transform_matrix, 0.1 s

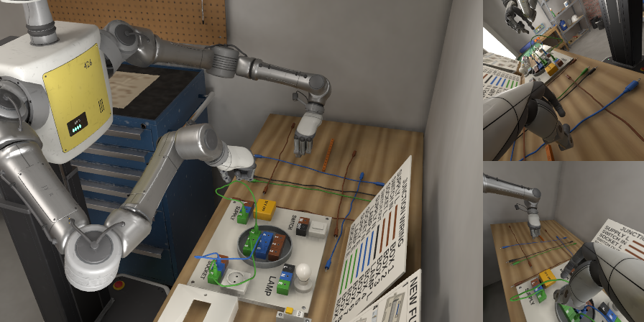R 511 75 212, -22 29 -93, 79 61 0, 14, tips 15 29 134, 16 72 135, 7 47 80, -11 43 71. L 592 491 41, 0 0 -100, 9 100 0, 6, tips 17 -34 123, 19 -67 124, 7 -47 81, -11 -43 72. Base. Camera 912 -895 966, -30 77 -56, 94 35 -3
right matrix: -0.570 0.792 -0.217 0.511 0.738 0.610 0.288 0.075 0.361 0.004 -0.933 0.212; gripper: 0.014; thumb: 0.015 0.029 0.134; index: 0.016 0.072 0.135; middle: 0.007 0.047 0.080; ring: -0.011 0.043 0.071
left matrix: -0.996 0.093 -0.003 0.592 0.093 0.996 -0.004 0.491 0.002 -0.004 -1.000 0.041; gripper: 0.006; thumb: 0.017 -0.034 0.123; index: 0.019 -0.067 0.124; middle: 0.007 -0.047 0.081; ring: -0.011 -0.043 0.072
base: 0.000 0.000 0.000

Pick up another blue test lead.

right matrix: -0.570 0.792 -0.218 0.512 0.738 0.610 0.288 0.076 0.361 0.004 -0.932 0.212
left matrix: -0.998 0.062 0.001 0.587 0.062 0.998 0.004 0.489 0.000 0.004 -1.000 0.027; middle: 0.007 -0.047 0.080; ring: -0.012 -0.043 0.071
